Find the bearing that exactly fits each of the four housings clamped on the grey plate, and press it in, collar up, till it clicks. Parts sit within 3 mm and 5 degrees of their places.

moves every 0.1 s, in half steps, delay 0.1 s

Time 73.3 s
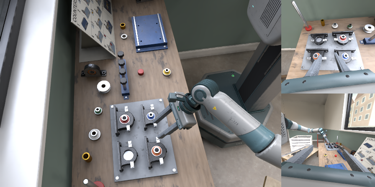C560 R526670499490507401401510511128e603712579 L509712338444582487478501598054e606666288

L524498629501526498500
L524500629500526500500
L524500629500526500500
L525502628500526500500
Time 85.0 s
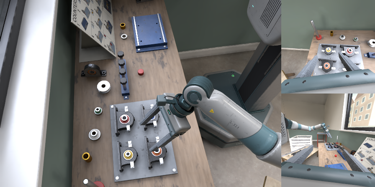C560 R526670499490507401401510511128e603712579 L498691318446582481467500594090e604655286

hold
hold
hold
hold
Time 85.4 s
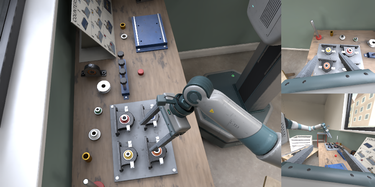C560 R526670499490507401401510511128e603712579 L498691318446582481467500594090e604655286

hold
hold
hold
hold
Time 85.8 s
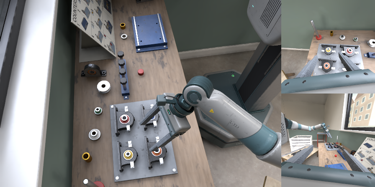C560 R526670499490507401401510511128e603712579 L498691318446582481467500594090e604655286

done
